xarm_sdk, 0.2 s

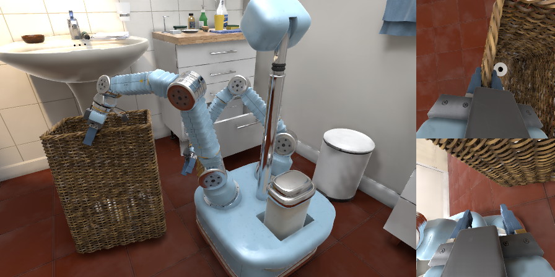R 277 217 299, -52 64 -56, 75 3 -66, 66. L 325 588 568, 0 54 -84, 95 -27 -17, 22. Camera -563 576 1001, 75 -44 -49, -51 -86 -1
right.set_servo_cartesian([277.0, 216.5, 298.6, -130.2, -29.5, 61.8])
right.set_gripper_position(597)
left.set_servo_cartesian([324.9, 588.0, 568.2, -168.5, -30.5, 68.1])
left.set_gripper_position(195)

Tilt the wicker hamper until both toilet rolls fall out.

right.set_servo_cartesian([274.6, 214.5, 297.0, -129.4, -28.0, 60.2])
left.set_servo_cartesian([322.0, 586.4, 589.8, -162.5, -30.1, 64.4])
left.set_gripper_position(1)
